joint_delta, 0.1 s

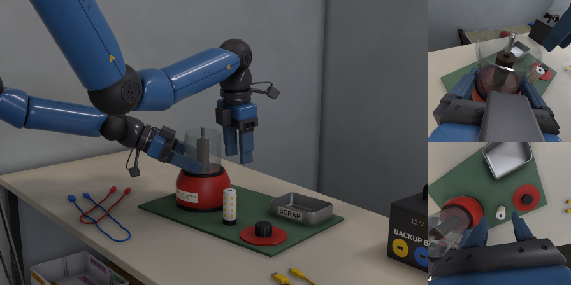R joints -8 23 78 1 -97 -164, 589 -142 172, 9 3 -100, -13 -99 -4, 52. L joints -12 4 71 65 -27 -74, 591 16 118, 71 -57 -41, -63 -78 0, 94. Torso joints 800. Base. Camera -302 -1194 570, 59 76 -26, 79 -62 0

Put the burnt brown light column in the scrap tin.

R456514530499477499497 L500502490491500504500 B500500500
